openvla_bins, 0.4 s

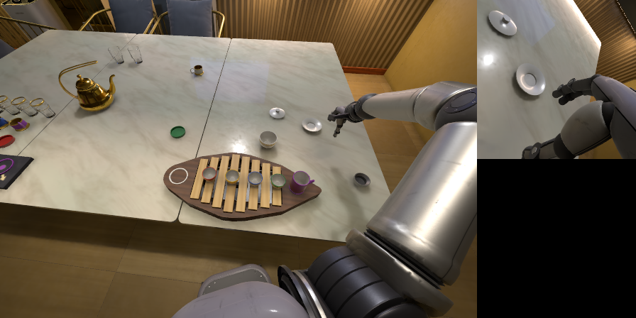R 365 -125 713, 1 57 82, 15 -81 56, 70, tips 13 -2 104, 20 80 106, 5 80 105, -8 34 55. Base. Head -15 55. Camera 674, 0 -57 -82

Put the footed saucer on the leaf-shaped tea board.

128 128 128 128 128 128 219 128 128 128 128 128 128 128 128 128 128 128 128 122 35 161 128 128
